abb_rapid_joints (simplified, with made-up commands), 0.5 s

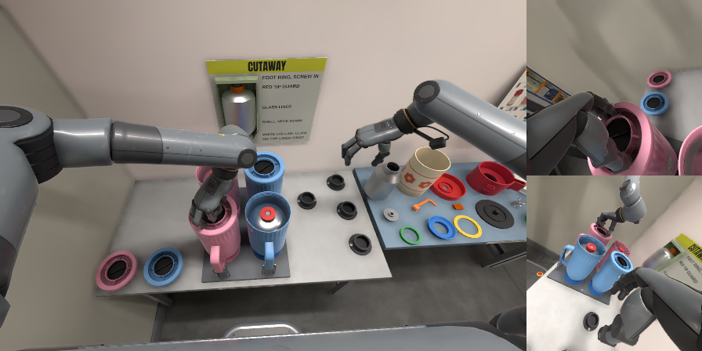R joints 33 74 -34 97 111 -69 -60, 543 -313 379, 0 0 -100, 20 98 0, 60, tips 17 8 124, 27 85 125, 6 85 125, -13 40 67. L joints 78 41 -93 101 104 -98 -145, 441 125 305, -1 0 -100, 77 -63 -1, 68, tips 17 -5 124, 27 -89 125, 6 -89 125, -13 -40 67. Torso joints 803. Base. Camera 123 -4 870, 61 -3 -79, -5 -100 0
T_ROB_R: MoveAbsJ [32.8,74.3,-33.7,96.6,110.7,-68.7,-60.4], v10, fine, tool0;
T_ROB_R: g_MoveTo 60.0;
T_ROB_R: Set_thumb [16.9,8.2,123.7];
T_ROB_R: Set_index [27.0,84.8,125.0];
T_ROB_R: Set_middle [5.6,84.6,124.7];
T_ROB_R: Set_ring [-13.1,40.4,66.6];
T_ROB_L: MoveAbsJ [78.1,41.4,-92.9,101.2,103.8,-98.1,-145.3], v10, fine, tool0;
T_ROB_L: g_MoveTo 68.2;
T_ROB_L: Set_thumb [16.7,-4.6,124.0];
T_ROB_L: Set_index [27.4,-89.2,124.7];
T_ROB_L: Set_middle [5.6,-89.4,124.7];
T_ROB_L: Set_ring [-13.1,-40.4,66.9];
Set_torso [802.7];
Set_base [0.0,0.0,0.0];

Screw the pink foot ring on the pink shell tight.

T_ROB_R: g_MoveTo 60.3;
T_ROB_R: Set_thumb [17.1,7.8,123.6];
T_ROB_R: Set_index [27.3,84.9,125.0];
T_ROB_R: Set_middle [5.6,84.7,124.8];
T_ROB_R: Set_ring [-13.2,40.4,66.7];
T_ROB_L: MoveAbsJ [78.0,42.2,-92.6,101.7,104.0,-97.8,-144.7], v10, fine, tool0;
T_ROB_L: g_MoveTo 91.2;
T_ROB_L: Set_thumb [7.4,10.4,120.1];
T_ROB_L: Set_index [27.4,-91.2,124.7];
T_ROB_L: Set_middle [5.6,-103.2,123.6];
T_ROB_L: Set_ring [-13.2,-40.4,67.0];
